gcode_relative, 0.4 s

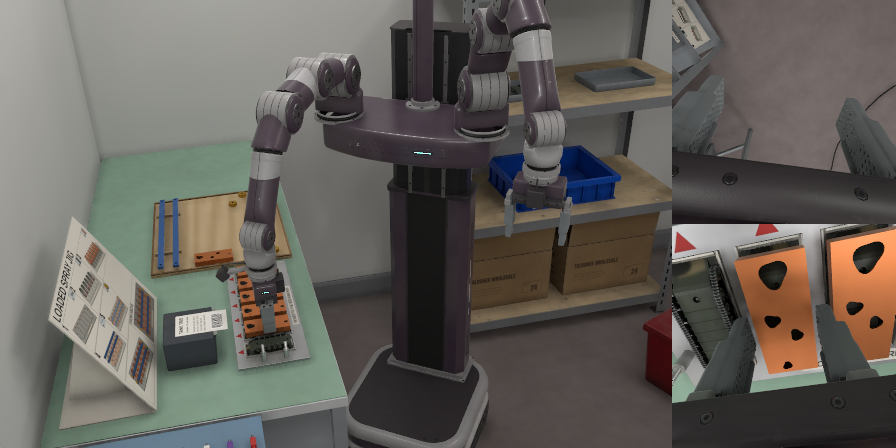R 528 -175 41, -1 0 -100, -81 -59 1, 52. L 375 384 292, 0 0 -100, 0 100 0, 94. Base. Camera 1686 585 1031, -79 -39 -48, -42 91 -5

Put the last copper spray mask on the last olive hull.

T1 G91 G1 X-8.7 Y-11.6 Z42.7 A-0.1 B-0.1 C-7.0 S51.6
